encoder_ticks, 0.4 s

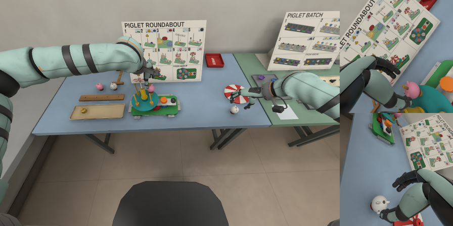R joints 42 79 -36 104 110 -58 -11, 512 -310 74, 3 -2 -100, 61 79 1, 50, tips 12 8 104, 20 70 105, 6 71 105. L joints 93 54 -76 105 81 -82 94, 577 98 148, 0 0 -100, -99 13 0, 50, tips 12 -8 105, 20 -70 105, 6 -71 105. Torso joints 192. Base. Head 1 46. Camera 170 0 518, 54 1 -84, 2 -100 0
2521,2948,1639,3227,3303,1387,1920,50,12,8,104,20,70,105,6,71,105,3101,2666,1182,3238,2966,1115,3117,50,12,-8,105,20,-70,105,6,-71,105,192,0,0,2048,2059,2572

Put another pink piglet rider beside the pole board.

2521,2948,1639,3227,3303,1387,1920,50,13,9,104,20,71,105,6,71,105,3056,2648,1171,3223,2903,1146,3119,51,12,-8,105,20,-70,105,6,-71,105,192,0,0,2048,2059,2571
